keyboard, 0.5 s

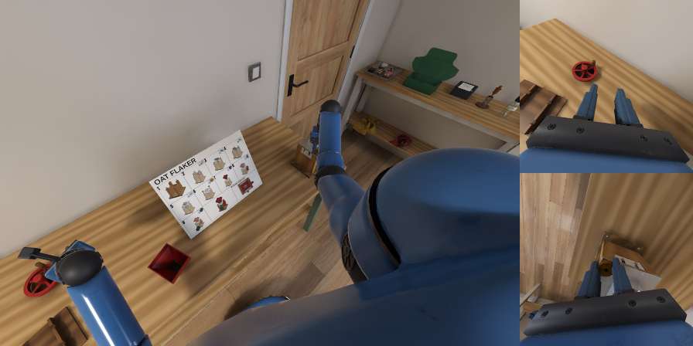R 272 664 669, 0 100 0, -95 0 30, 24. L -581 618 177, -77 57 27, 33 1 94, 33. Base. Camera 832, 0 78 63, 100 0 0

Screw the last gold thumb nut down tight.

R> e60 x6
